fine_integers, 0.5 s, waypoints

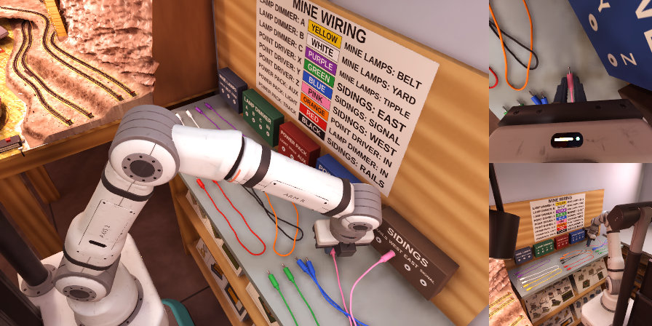R 548 -231 15, 11 23 -97, 88 -47 -1, 11. Camera 150 -527 727, 36 62 -69, 86 -52 -2
54846,-23142,1480,-25532,-15372,-3307,1110

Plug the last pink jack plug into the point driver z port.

54745,-23158,3879,-25540,-15375,-3305,0
